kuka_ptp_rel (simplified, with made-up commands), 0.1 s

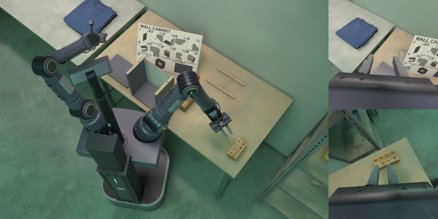R joints 34 13 -34 128 -102 31 -10, 113 -593 176, -28 -58 -76, -68 68 -27, 20. L joints -13 7 -4 114 112 -22 58, 535 219 377, 76 2 -65, 3 -100 0, 50. Torso joints 570. Base. Camera -649 -440 1924, 44 12 -89, 18 -98 -4

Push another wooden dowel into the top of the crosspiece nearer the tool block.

R: PTP_REL {A1 4.37, A2 4.18, A3 0.59, A4 -1.82, A5 -10.62, A6 -0.21, A7 3.97}
